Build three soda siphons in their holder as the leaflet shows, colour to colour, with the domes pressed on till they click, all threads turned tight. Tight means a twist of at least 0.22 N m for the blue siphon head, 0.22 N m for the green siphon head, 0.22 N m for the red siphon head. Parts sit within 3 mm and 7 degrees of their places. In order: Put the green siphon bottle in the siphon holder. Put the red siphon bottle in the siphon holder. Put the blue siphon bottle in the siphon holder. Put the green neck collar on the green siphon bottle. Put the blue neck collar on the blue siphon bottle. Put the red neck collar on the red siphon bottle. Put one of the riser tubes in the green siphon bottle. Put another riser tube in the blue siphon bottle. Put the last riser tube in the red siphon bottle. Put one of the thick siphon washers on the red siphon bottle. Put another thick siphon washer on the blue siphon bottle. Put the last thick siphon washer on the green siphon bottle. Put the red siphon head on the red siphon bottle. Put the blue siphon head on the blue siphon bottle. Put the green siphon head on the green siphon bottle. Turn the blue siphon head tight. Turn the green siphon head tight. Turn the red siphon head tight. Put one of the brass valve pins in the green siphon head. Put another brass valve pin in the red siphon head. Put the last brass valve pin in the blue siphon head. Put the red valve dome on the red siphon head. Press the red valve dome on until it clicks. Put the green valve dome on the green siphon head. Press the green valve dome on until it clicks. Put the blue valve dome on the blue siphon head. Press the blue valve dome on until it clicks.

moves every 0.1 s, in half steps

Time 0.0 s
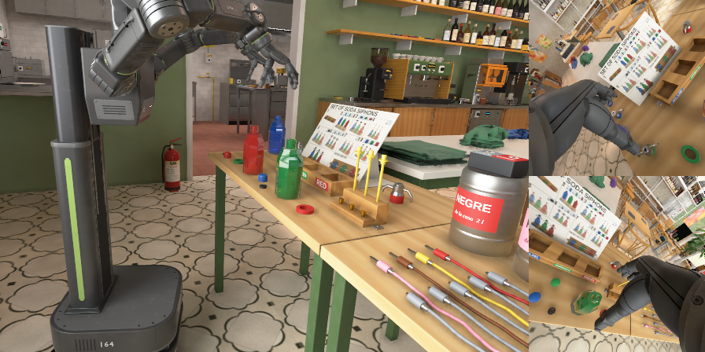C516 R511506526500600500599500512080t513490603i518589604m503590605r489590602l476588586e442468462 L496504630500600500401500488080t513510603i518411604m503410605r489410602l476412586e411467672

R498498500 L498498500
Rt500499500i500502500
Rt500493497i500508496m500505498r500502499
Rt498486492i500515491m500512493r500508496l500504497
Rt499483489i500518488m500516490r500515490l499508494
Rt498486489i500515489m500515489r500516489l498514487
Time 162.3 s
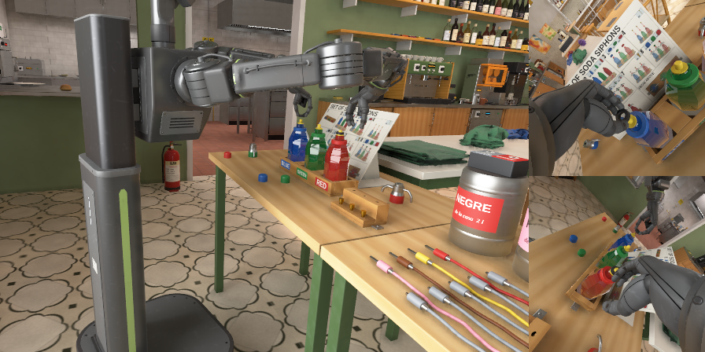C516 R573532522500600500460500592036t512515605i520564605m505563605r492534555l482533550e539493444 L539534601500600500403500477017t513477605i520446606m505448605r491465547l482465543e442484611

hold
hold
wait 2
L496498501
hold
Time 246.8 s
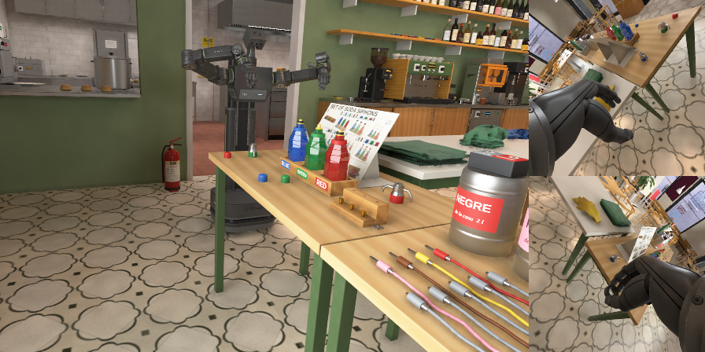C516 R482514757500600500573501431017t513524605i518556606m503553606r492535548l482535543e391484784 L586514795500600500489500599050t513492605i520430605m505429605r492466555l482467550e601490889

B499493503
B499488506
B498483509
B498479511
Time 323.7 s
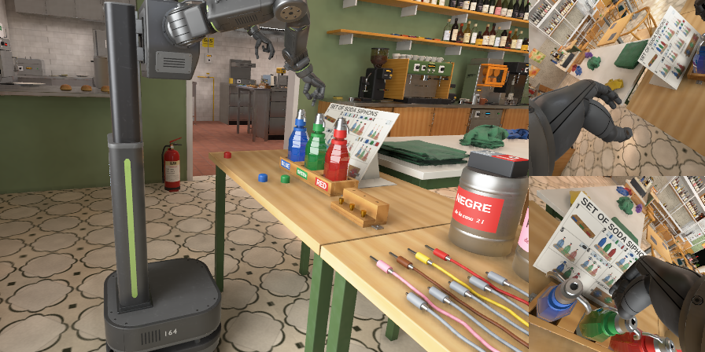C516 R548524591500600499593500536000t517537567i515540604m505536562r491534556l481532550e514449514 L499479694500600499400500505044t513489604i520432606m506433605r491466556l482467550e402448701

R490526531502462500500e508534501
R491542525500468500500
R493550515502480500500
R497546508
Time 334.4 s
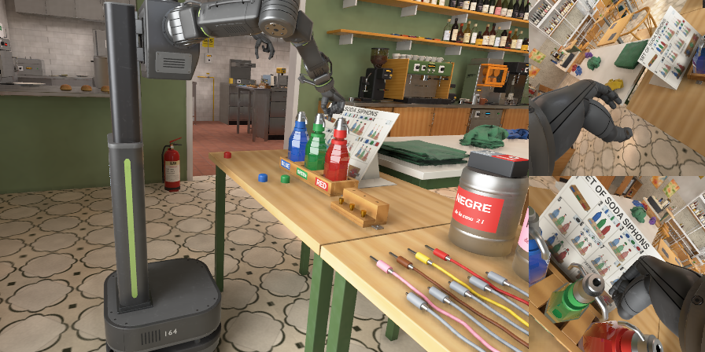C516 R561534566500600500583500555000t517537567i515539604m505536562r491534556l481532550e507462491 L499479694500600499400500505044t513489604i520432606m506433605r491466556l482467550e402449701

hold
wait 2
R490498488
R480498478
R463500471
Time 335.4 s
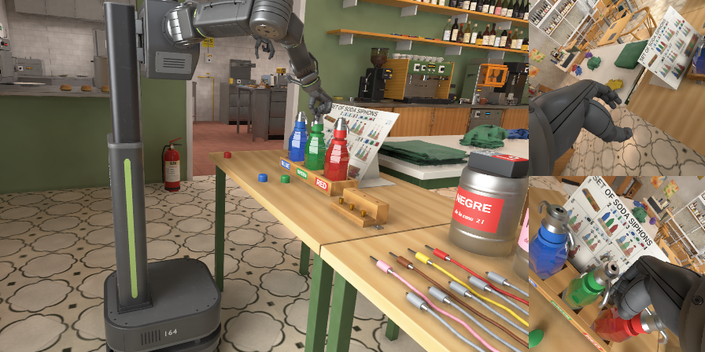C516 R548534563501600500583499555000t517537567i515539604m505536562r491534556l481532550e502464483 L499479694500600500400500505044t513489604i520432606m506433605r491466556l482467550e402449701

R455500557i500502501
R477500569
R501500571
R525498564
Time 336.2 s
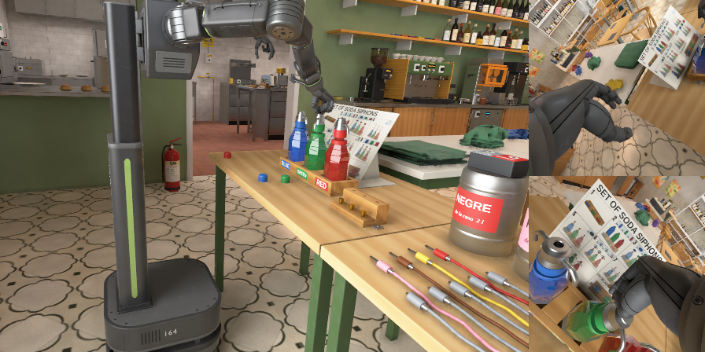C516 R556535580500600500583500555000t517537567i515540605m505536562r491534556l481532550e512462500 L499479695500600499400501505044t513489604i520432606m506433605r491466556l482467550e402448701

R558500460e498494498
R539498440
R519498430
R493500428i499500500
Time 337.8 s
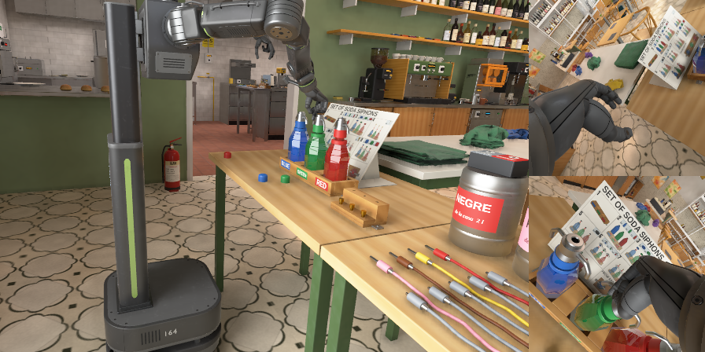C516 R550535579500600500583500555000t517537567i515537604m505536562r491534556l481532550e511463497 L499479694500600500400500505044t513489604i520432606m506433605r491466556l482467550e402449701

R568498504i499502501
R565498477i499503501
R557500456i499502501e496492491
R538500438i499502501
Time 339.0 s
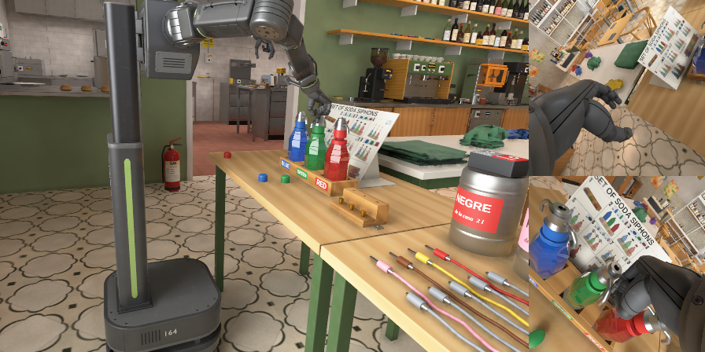C516 R549536562501600500583499555000t517537567i514543605m505536562r491534556l481532550e503464484 L499479694500600499400500505044t513489604i520432606m506433605r491466556l482467550e402449701

R459500560e529492542
R481500570e537496555
R505500572i500498499e540496568
R529500562i500498499
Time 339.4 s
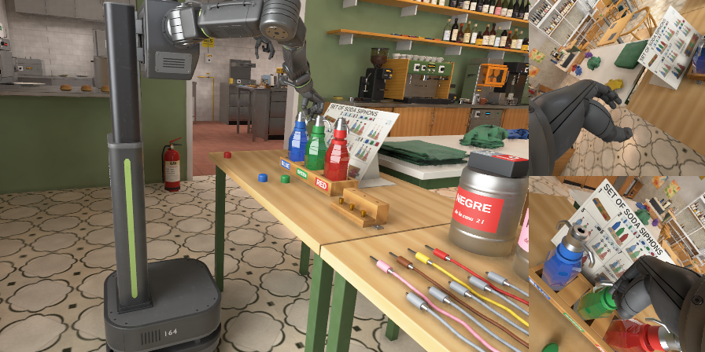C516 R545536575500600500583500555000t517537567i515538604m505536562r491534556l481532550e508463492 L499479694500600500400500505044t513489604i520432606m506433605r491466556l482467550e402449701

R550498548
R563498524i499501501
R569498500
R564500475
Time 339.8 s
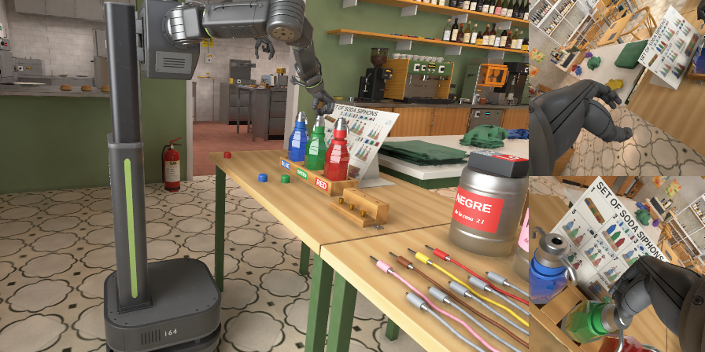C516 R556536579500600500583500555000t517537567i515538604m505536562r491534556l481532550e512463500 L499479695500600499400500505044t513489604i520432606m506433605r491466556l482467550e402449701

R555500455i499502501
R536500437i499503501e485496469
R515498430e478494455
R488500431e473498448
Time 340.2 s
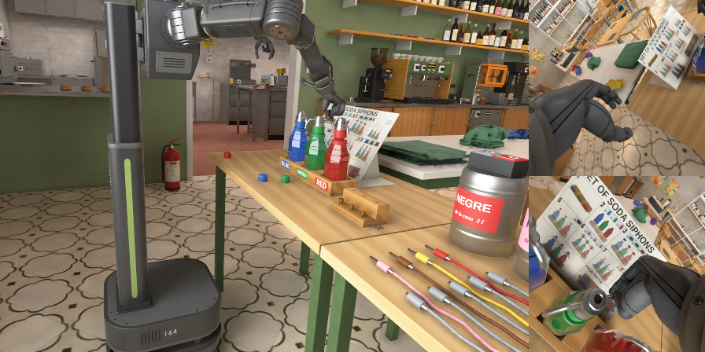C516 R562536569500600500583500555000t517537567i515540604m505536562r491534556l481532550e510463496 L499479695500600499400500505044t513489604i520432606m506433605r491466556l482467550e402449701

R470500440
R459500456i499502500
R456500472
R462500485
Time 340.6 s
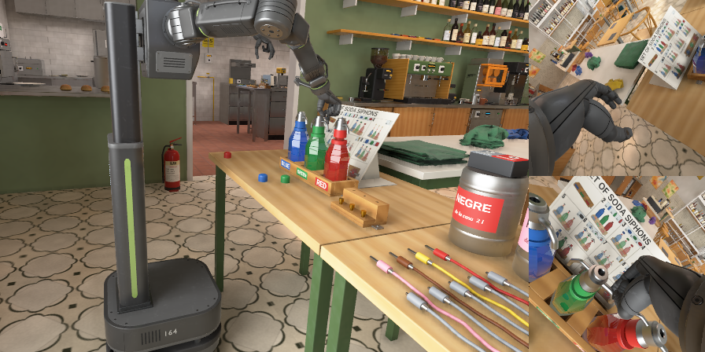C516 R556536562501600501583499555000t517537567i513547606m505536562r491534556l481532550e505463487 L499479695500600499400500505044t513489604i520432606m506433605r491466556l482467550e402448701

R467500492i501495499
Ri501494499
R482502499i501491498
R486502499i502487497
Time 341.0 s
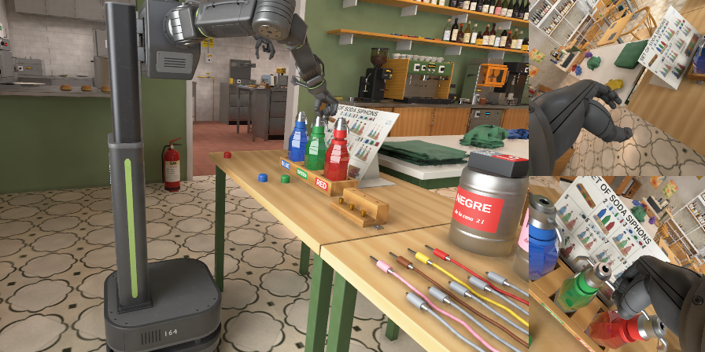C516 R554536562501600501584499555000t517537567i512555608m505536562r491534556l481532550e503464485 L499479694500600499400500505044t513489604i520432606m506433605r491466556l482467550e402448701

Ri502484496
Ri503482496
Ri503481495
Ri503480495
R486502499i504478494
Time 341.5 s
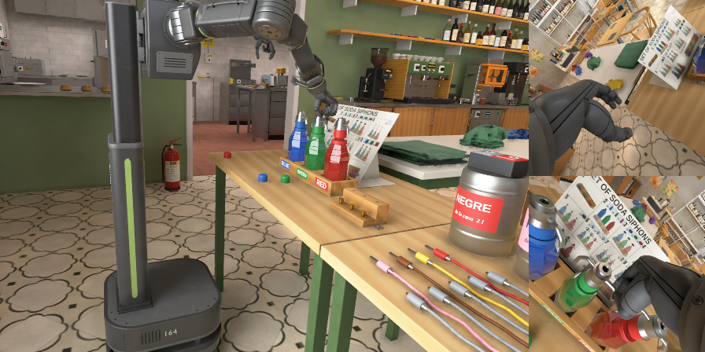C516 R554536562501600501584499555000t517537567i512553608m505536562r491534556l481532550e503464485 L499479694500600499400500505044t513489604i520432606m506433605r491466556l482467550e402448701

R484502499i504476493
Ri504476492
Ri502475491
Ri503474491
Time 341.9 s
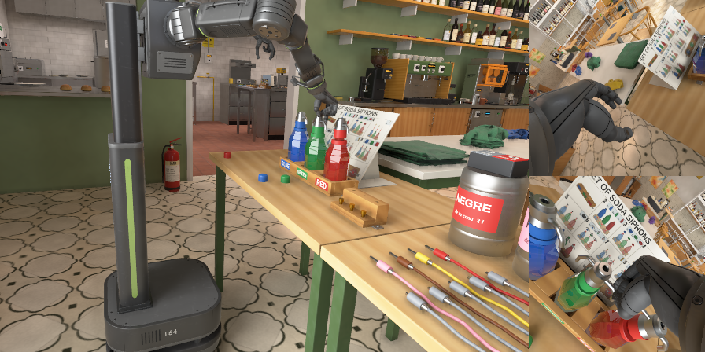C516 R554536562501600500584499555000t517537567i513552607m505536562r491534556l481532550e503464484 L499479694500600499400500505044t513489604i520432606m506433605r491466556l482467550e401448701

Ri505473490
Ri505472489
Ri505471489
Ri506471488
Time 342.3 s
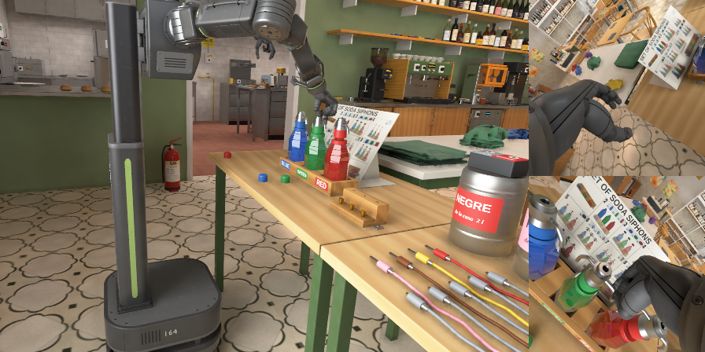C516 R554536562501600500584499555000t517537567i513551607m505536562r491534556l481532550e503464484 L499479694500600499400500505044t513489604i520432606m506433605r491466556l482467550e401449701

R490502500
R500502500
R509500504
R519500508i505474489
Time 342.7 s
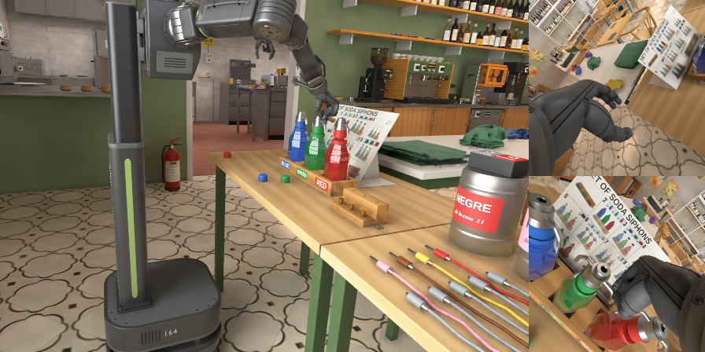C516 R555536562501600500583499555000t517537567i514544606m505536562r491534556l481532550e504464486 L499479694500600499400500505044t513489604i520432606m506433605r491466556l482467550e401449701

R517488507i505476489
R509468504i505478488
R505442493i504482490e493474493
R506424481i503489494e486468485
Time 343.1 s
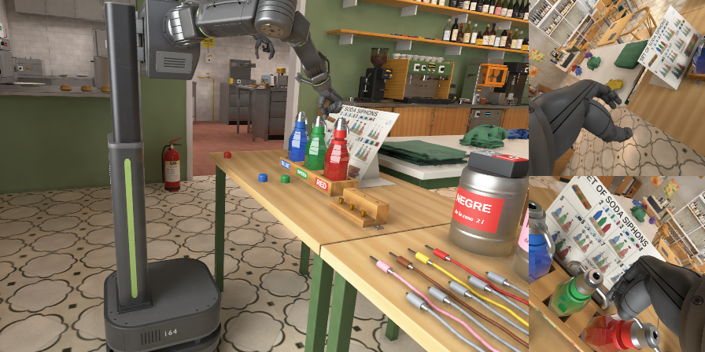C516 R558532562500600500583500555000t517536568i517529600m505536562r491534556l481532550e504462486 L499479694500600499400500505044t513489604i520432606m506433605r491466556l482467550e402448701

R522432455i499504502
R542460424i498509504
R557486401i498508503
R561500387i499505502
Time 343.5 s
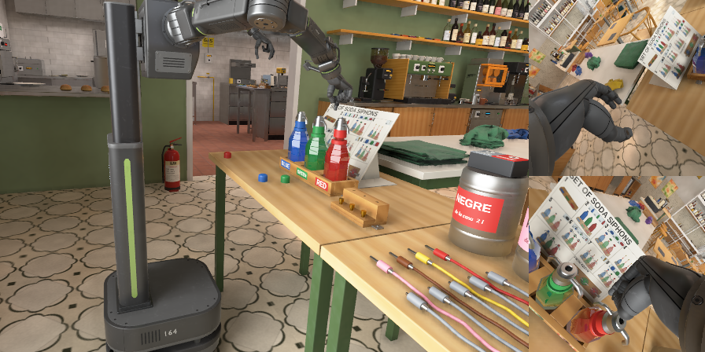C516 R564523551500600500583500555000t517537567i515538604m505536562r491534556l481532550e500460481 L499479694500600499400500505044t513489604i520432606m506433605r491466556l482467550e402448701

R554518396
R542538416
R526552448
R513554474
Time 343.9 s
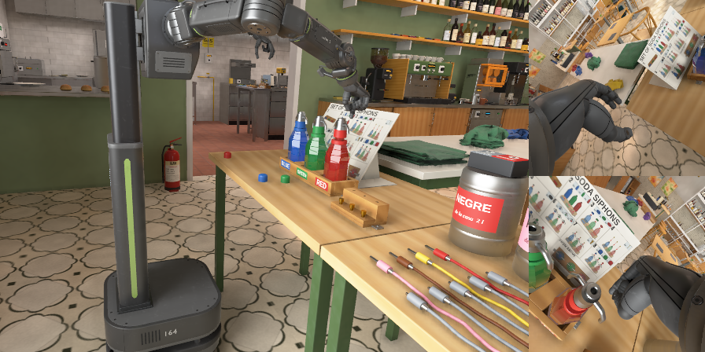C516 R573529536500600501583500555000t517537567i515540604m505536562r491534556l481532550e497463478 L499479694500600500400501505044t513489604i520432606m506433605r491466556l482467550e402448701

R503540492
hold
hold
hold
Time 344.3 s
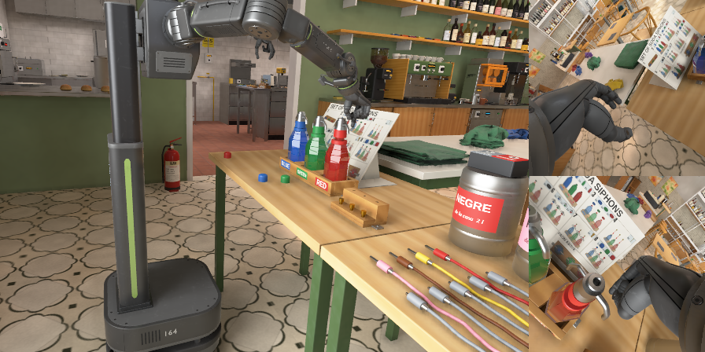C516 R574534535500600500583500555000t517537567i515540604m505536562r491534556l481532550e498465479 L499479694500600499400500505044t513489604i520432606m506433605r491466556l482467550e402448701

hold
hold
hold
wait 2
R496500501
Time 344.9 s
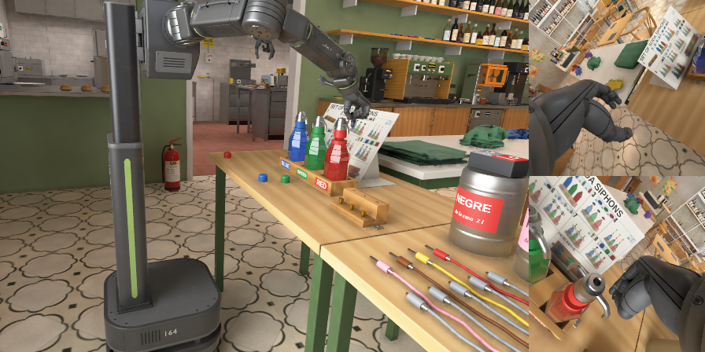C516 R574534535500600500583500555000t517537567i515540604m505536562r491534556l481532550e498465479 L499479694500600499400500505044t513489604i520432606m506433605r491466556l482467550e402448701

hold
hold
hold
R490498490
R479498480
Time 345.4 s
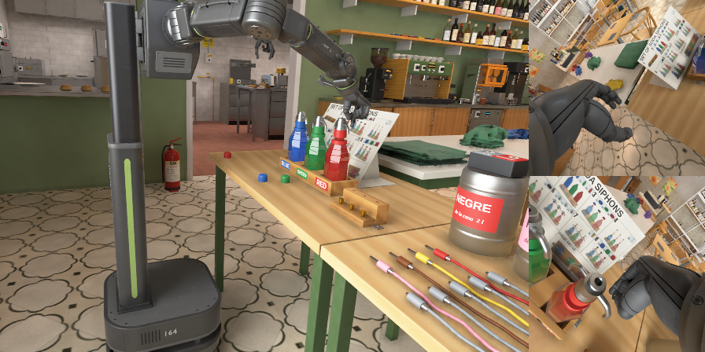C516 R573534535500600500583500555000t517537567i515540604m505536562r491534556l481532550e498465478 L499479694500600499400500505044t513489604i520432606m506433605r491466556l482467550e402448701

R462498473
R446498474
R433498490
R429500511
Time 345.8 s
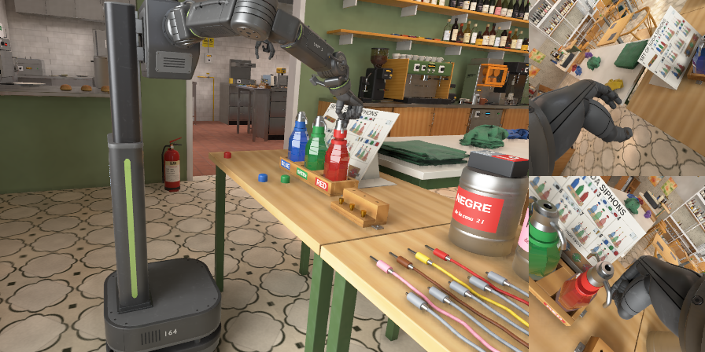C516 R565534531501600500583499555000t517537567i514541605m505536562r491534556l481532550e491466472 L499479694500600499400500505044t513489604i520432606m506433605r491466556l482467550e402448701

R438500537
R455500557
R477500569
R501500571
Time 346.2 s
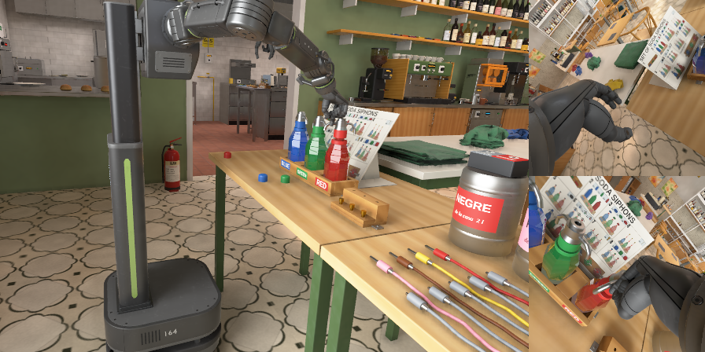C516 R557534539500600500584500555000t517537567i514540605m505536562r491534556l481532550e491467471 L499479694500600500400500505044t513489604i520432606m506433605r491466556l482467550e402448701

R525500566i500499500
R545498553
R559498531
R568498508i500502501e536488545
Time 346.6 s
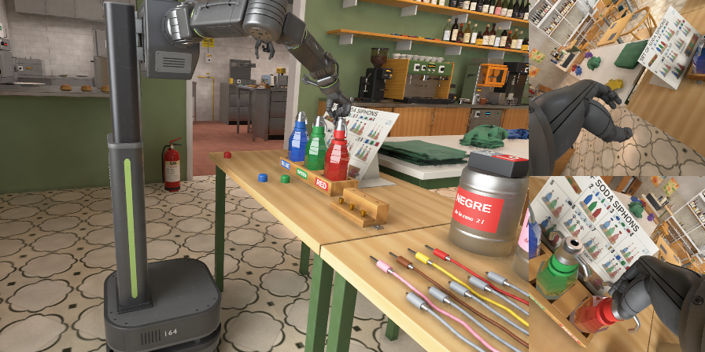C516 R564535549500600500583500555000t517537567i515537604m505536562r491534556l481532550e500465480 L499479694500600500400500505044t513489604i520432606m506433605r491466556l482467550e402448701

R566500482
R558498460i499503501
R539498442i499503501
R519500430i499503501
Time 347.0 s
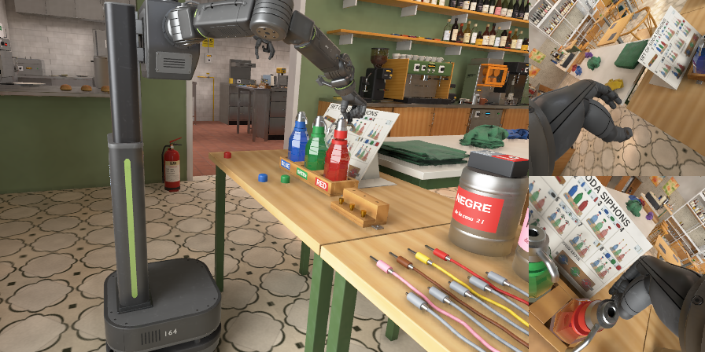C516 R574535544500600500583500555000t517537567i515539604m505536562r491534556l481532550e502465483 L499479694500600499400500505044t513489604i520432606m506433605r491466556l482467550e402449701

R493500428
R470500433
R448500450
R435498468
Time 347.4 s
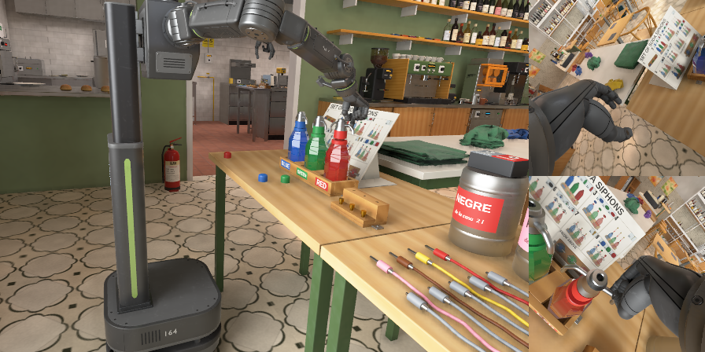C516 R571535532500600500583499555000t517537567i514543605m505536562r491534556l481532550e495466475 L499479694500600499400500505044t513489604i520432606m506433605r491466556l482467550e402449701

R428498493i500498499
R430500518
R439500542i500498499
R455500557i500497499
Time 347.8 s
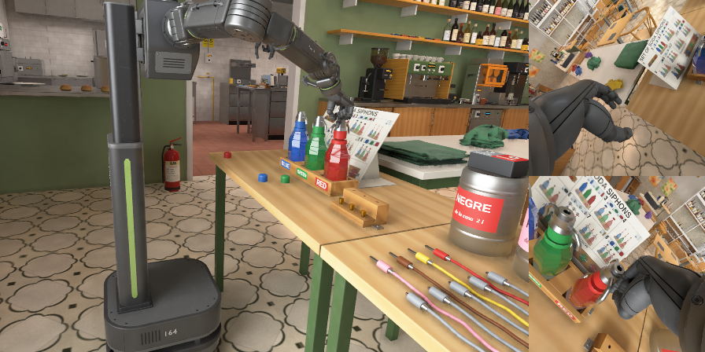C516 R559535533501600500584499555000t517537567i514542605m505536562r491534556l481532550e489468470 L499479694500600500400500505044t513489604i520432606m506433605r491466556l482467550e402449701

R480500567e531490530
R503500572i500497499
R529498564i500501500
R548498551i500501500
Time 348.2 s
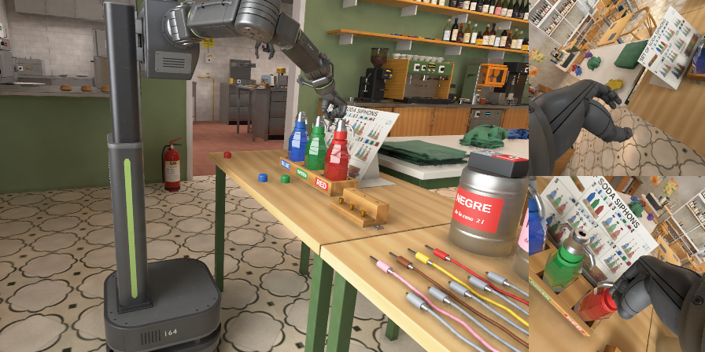C516 R559535545500600500583500555000t517537567i515538604m505536562r491534556l481532550e496466476 L499479694500600500400500505044t513489604i520432606m506433605r491466556l482467550e402448701

R562498530
R568500506i499503502
R565500479i499504502
R555500457
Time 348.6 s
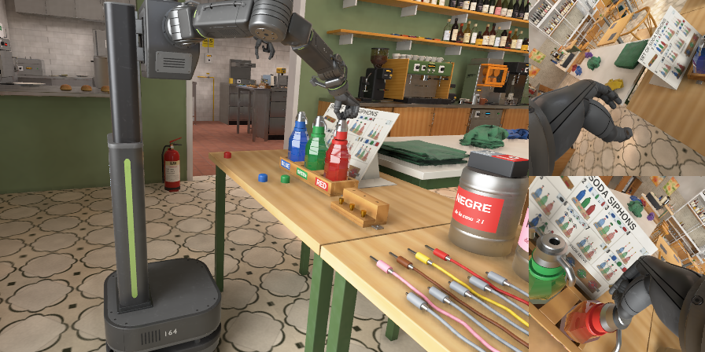C516 R570536548500600500583500555000t517537567i514540605m505536562r491534556l481532550e502465483 L499479694500600499400500505044t513489604i520432606m506433605r491466556l482467550e402449701

R535498439i500499500
R515498430
R491498429e470500466
R467500435e461498458
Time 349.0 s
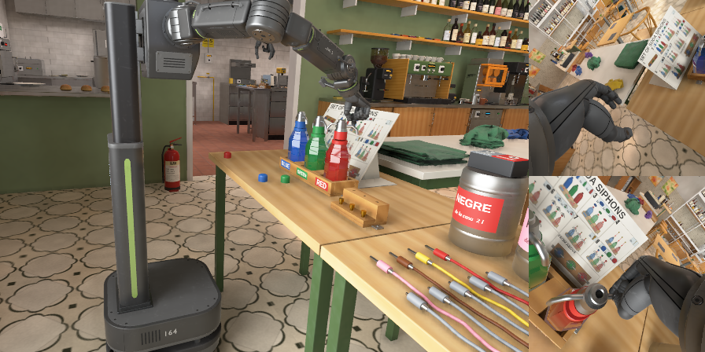C516 R574536537500600500583500555000t517537567i514540605m505536562r491534556l481532550e500466480 L499479694500600499400500505044t513489604i520432606m506433605r491466556l482467550e402448701

R448500452
R434500470
R427500497i500498499
R429500520
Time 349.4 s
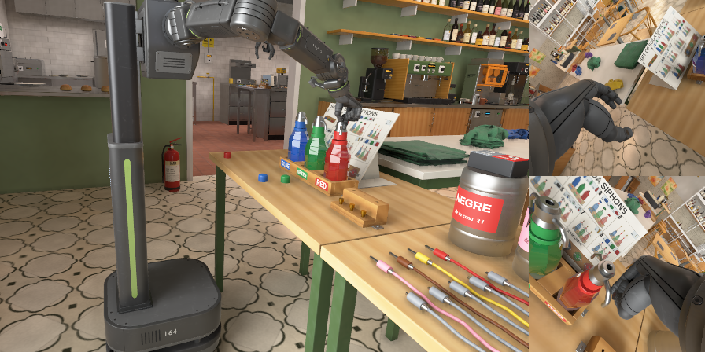C516 R564536531501600500583499555000t517537567i514541605m505536562r491534556l481532550e491467472 L499479694500600499400500505044t513489604i520432606m506433605r491466556l482467550e402448701

R441500542
R459498560i500499500
R483498570
R505500572
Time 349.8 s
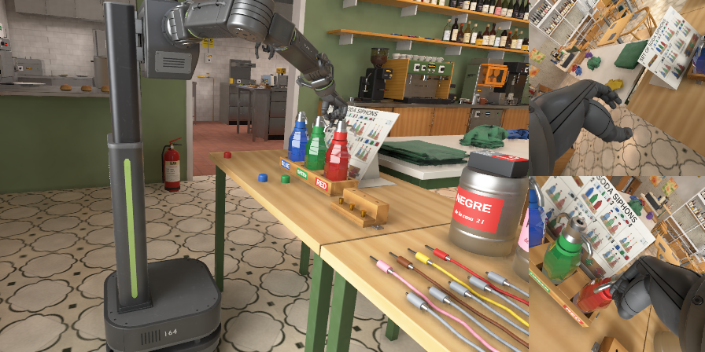C516 R557536539501600500583499555000t517537567i515539604m505536562r491534556l481532550e492467472 L499479694500600500400500505044t513489604i520432606m506433605r491466556l482467550e402448701

R529500562i500499499
R548500547
R562498526e545490553
R568498504i499503501
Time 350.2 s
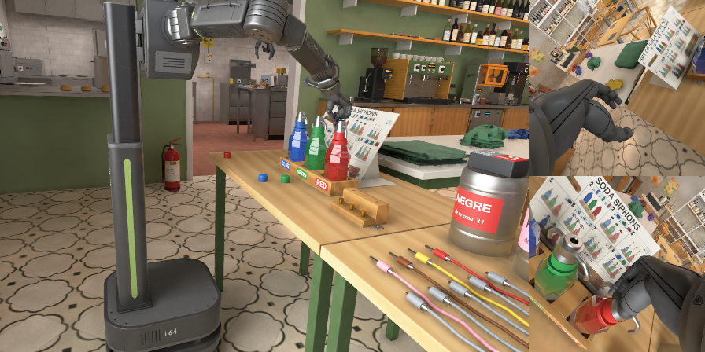C516 R564536549500600500583500555000t517537567i515536602m505536562r491534556l481532550e500466481 L499479694500600500400500505044t513489604i520432606m506433605r491466556l482467550e402448701

R565498477i499505502
R555498455
R534500437
R513500429
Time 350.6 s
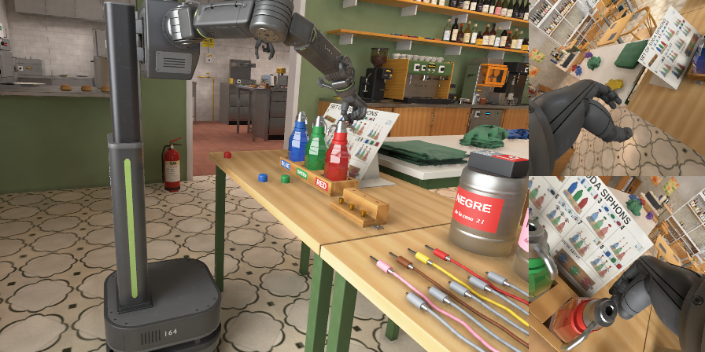C516 R574536543500600500583500555000t517537567i515540604m505536562r491534556l481532550e502466483 L499479694500600499400500505044t513489604i520432606m506433605r491466556l482467550e402449701

R488500431
R470500440i501496499
R459500458i500499500
R456498474i501493497
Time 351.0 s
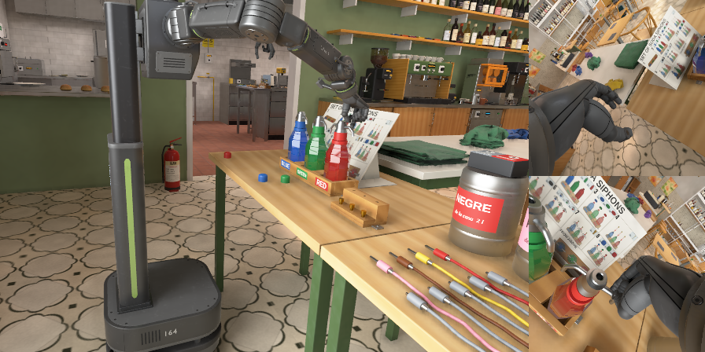C516 R571536533501600500583499555000t517537567i514545606m505536562r491534556l481532550e496467476 L499479694500600499400500505044t513489604i520432606m506433605r491466556l482467550e402449701

R460500485i501489496
R467500492
R474502495i503480493
Ri504477493
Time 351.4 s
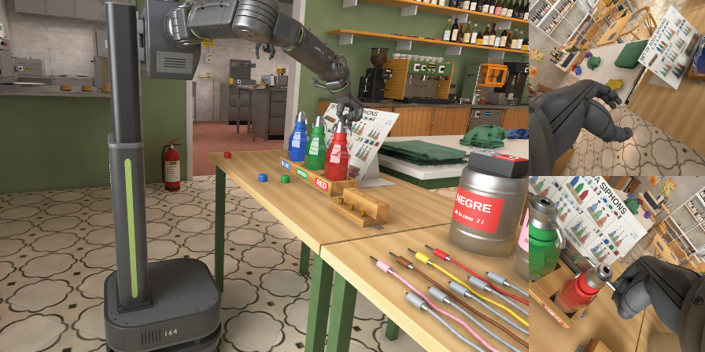C516 R567536531501600501583499555000t517537567i512554608m505536562r491534556l481532550e492467472 L499479695500600499400500505044t513489604i520432606m506433605r491466556l482467550e402449701

Ri505475492
Ri505473491
hold
R488502498i505473491
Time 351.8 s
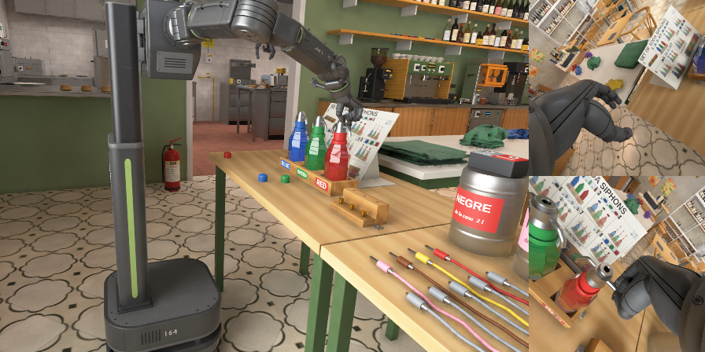C516 R567536531501600501583499555000t517537567i512554608m505536562r491534556l481532550e492467472 L499479694500600499400500505044t513489604i520432606m506433605r491466556l482467550e402449701

R496502499
R506502501i505473491
R515502505
R519498508e528490525 Le506498499
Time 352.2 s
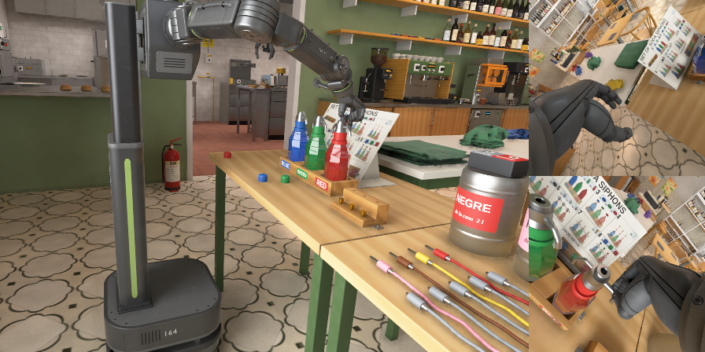C516 R570536532501600501583499555000t517537567i514545606m505536562r491534556l481532550e494467474 L499479694500600499400500505044t513489604i520432606m506433605r491466556l482467550e401449701

R513484506
R506462503i503486494
R498436502i503487494
R496422501i501495497
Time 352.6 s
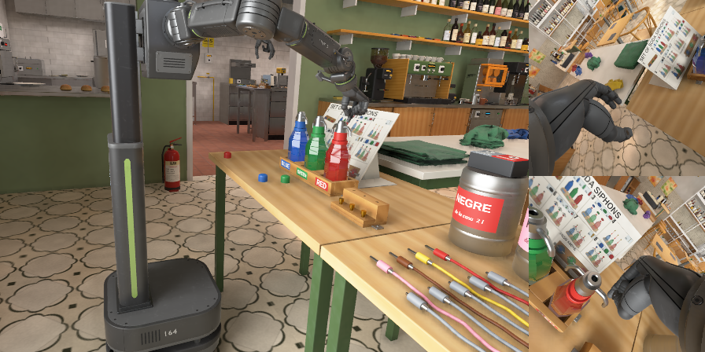C516 R571529532500600500583499555000t517537567i516530600m505536562r491534556l481532550e495465475 L499479694500600500400501505044t513489604i520432606m506433605r491466556l482467550e402448701

R498426502i499505502
R500444502i499507504
R500468502i498509504
R500484500
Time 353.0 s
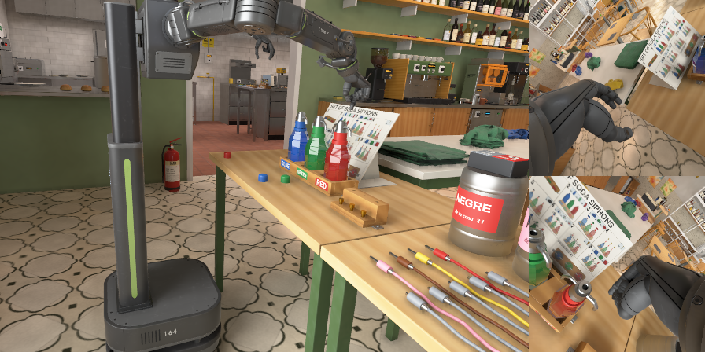C516 R571520533500600500583500555000t517537567i515538604m505536562r491534556l481532550e493463474 L499479694500600499400500505044t513489604i520432606m506433605r491466556l482467550e402448701

hold
hold
hold
Ri500499500
Rt500500507i500506502m500500504
